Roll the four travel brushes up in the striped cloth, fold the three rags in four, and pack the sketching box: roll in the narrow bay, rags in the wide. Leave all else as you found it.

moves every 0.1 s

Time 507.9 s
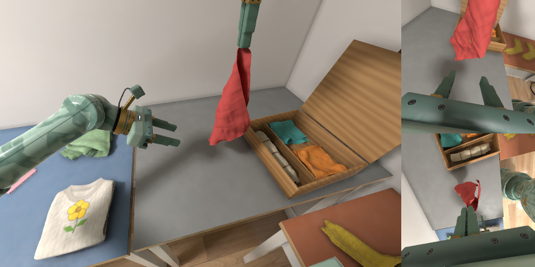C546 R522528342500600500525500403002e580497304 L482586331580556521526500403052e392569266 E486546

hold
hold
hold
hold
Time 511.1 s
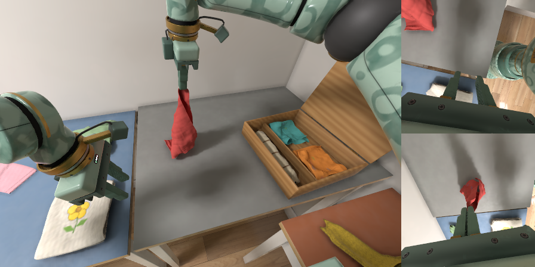C546 R488559350490599511527513405002e558515316 L457587291523597510525504403033e377541257 E486546

R531532487498497498500e533513503 L500502499500500507500
R530531489498497498500 L499502499500500506500
R528530491498498498500 L499502499501499506497
R526530494498497498500
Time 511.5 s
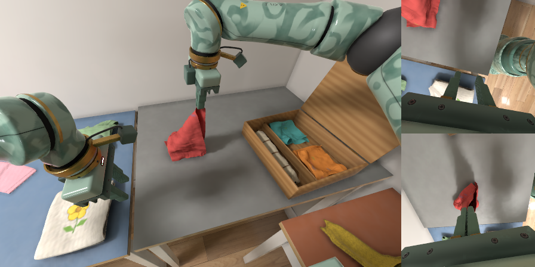C546 R500572346493599508531510406002e572521317 L456588291515598511526507404030e380539260 E486546

R525530495498496499500
R525530497499495499500
R525530497499495499500
R524529498499495499500
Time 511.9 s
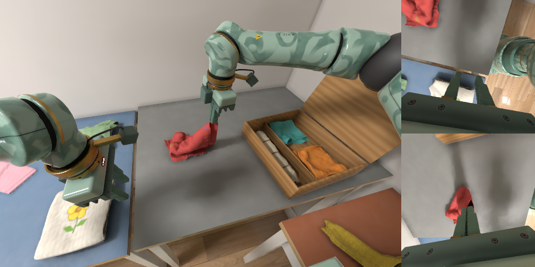C546 R511585345494600506538508408002e581527316 L456588291514598511526507404030e380538261 E486546

R523528499499495499500
R522527501499495499500
R520526502499495499500
R519525505500495500500
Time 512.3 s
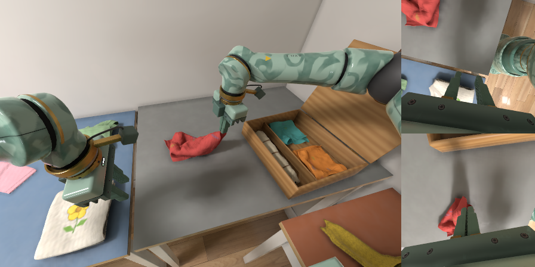C546 R519596346494600504545506411002e588533314 L456588291515598511526507404030e380538261 E486546

R518525509501494500500
R516525514502494501500
R514524517502494501500
R512519518502494501500
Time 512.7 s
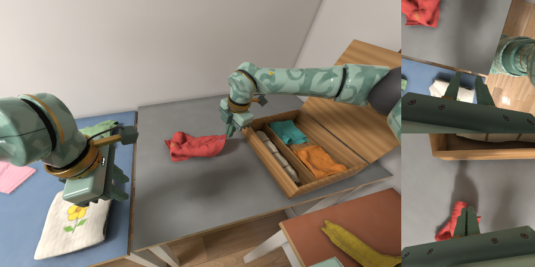C546 R526607352493600505552508415002e592539313 L456588291514598511526507404030e380538261 E486546

R510514518502494501500
R507510518502494501500
R504507518502495501500
R503504518502496501500
